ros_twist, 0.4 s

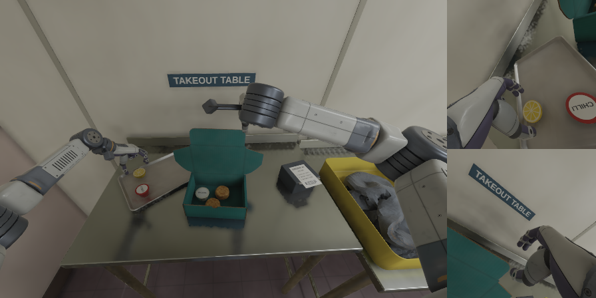R 610 -91 338, 42 -5 -91, 90 -9 42, 46, tips 15 16 124, 24 77 126, 7 77 125, -10 40 66, -22 39 60. L 691 363 71, 0 0 -100, -75 66 0, 76, tips 15 -1 125, 24 -92 125, 7 -92 125, -10 -40 66, -22 -39 59. Camera 135 -4 614, 77 -3 -64, -4 -100 0

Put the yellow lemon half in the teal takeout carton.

right_twist: {linear: {x: 0.000, y: 0.000, z: 0.000}, angular: {x: 0.00, y: 0.00, z: 0.00}}
right_gripper: {position: 0.046}
right_thumb: {thumb_x: 0.000, thumb_y: 0.000, thumb_z: 0.000}
right_index: {index_x: 0.000, index_y: 0.000, index_z: 0.000}
right_middle: {middle_x: 0.000, middle_y: 0.000, middle_z: 0.000}
right_ring: {ring_x: 0.000, ring_y: 0.000, ring_z: 0.000}
right_little: {little_x: 0.000, little_y: 0.000, little_z: 0.000}
left_twist: {linear: {x: 0.000, y: 0.002, z: -0.073}, angular: {x: 0.00, y: 0.00, z: 0.00}}
left_gripper: {position: 0.062}
left_thumb: {thumb_x: 0.000, thumb_y: -0.016, thumb_z: 0.000}
left_index: {index_x: 0.000, index_y: 0.023, index_z: 0.000}
left_middle: {middle_x: -0.001, middle_y: 0.021, middle_z: 0.000}
left_ring: {ring_x: 0.000, ring_y: 0.000, ring_z: 0.003}
left_little: {little_x: 0.003, little_y: 0.000, little_z: 0.001}
